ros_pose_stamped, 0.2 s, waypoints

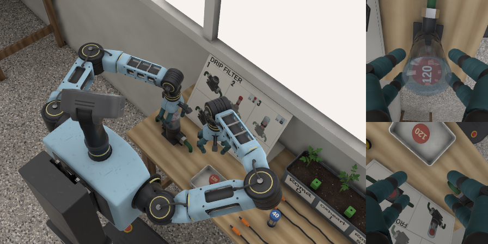R 403 -155 210, 0 0 -100, -60 80 0, 50, tips 18 -33 131, 19 33 131, -19 33 131, -19 -33 131. L 444 79 131, 0 0 -100, -100 0 0, 53, tips 19 34 131, 19 -35 131, -19 -34 131, -19 34 131. Base. Camera -250 -578 1444, 44 38 -82, 66 -75 0
right_pose: {position: {x: 0.4027, y: -0.1548, z: 0.2096}, orientation: {x: 0.317, y: -0.949, z: 0.001, w: 0.001}}
right_gripper: {position: 0.0497}
right_thumb: {thumb_x: 0.0183, thumb_y: -0.0327, thumb_z: 0.1310}
right_index: {index_x: 0.0186, index_y: 0.0332, index_z: 0.1310}
right_middle: {middle_x: -0.0186, middle_y: 0.0332, middle_z: 0.1312}
right_ring: {ring_x: -0.0186, ring_y: -0.0331, ring_z: 0.1311}
left_pose: {position: {x: 0.4443, y: 0.0786, z: 0.1308}, orientation: {x: -0.707, y: 0.708, z: 0.002, w: 0.001}}
left_gripper: {position: 0.0529}
left_thumb: {thumb_x: 0.0190, thumb_y: 0.0344, thumb_z: 0.1306}
left_index: {index_x: 0.0186, index_y: -0.0346, index_z: 0.1311}
left_middle: {middle_x: -0.0186, middle_y: -0.0342, middle_z: 0.1310}
left_ring: {ring_x: -0.0186, ring_y: 0.0344, ring_z: 0.1309}
base: {forward: 0.0000, left: 0.0000, turn_left: 0.000}

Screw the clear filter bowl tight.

right_gripper: {position: 0.0496}
right_thumb: {thumb_x: 0.0183, thumb_y: -0.0326, thumb_z: 0.1310}
right_index: {index_x: 0.0186, index_y: 0.0331, index_z: 0.1311}
right_middle: {middle_x: -0.0186, middle_y: 0.0331, middle_z: 0.1312}
right_ring: {ring_x: -0.0186, ring_y: -0.0332, ring_z: 0.1316}
left_pose: {position: {x: 0.4448, y: 0.0790, z: 0.1313}, orientation: {x: -0.870, y: 0.493, z: -0.002, w: 0.000}}
left_gripper: {position: 0.0535}
left_thumb: {thumb_x: 0.0190, thumb_y: 0.0348, thumb_z: 0.1306}
left_index: {index_x: 0.0186, index_y: -0.0345, index_z: 0.1312}
left_middle: {middle_x: -0.0186, middle_y: -0.0349, middle_z: 0.1310}
left_ring: {ring_x: -0.0186, ring_y: 0.0357, ring_z: 0.1309}
base: {forward: 0.0000, left: 0.0001, turn_left: 0.000}
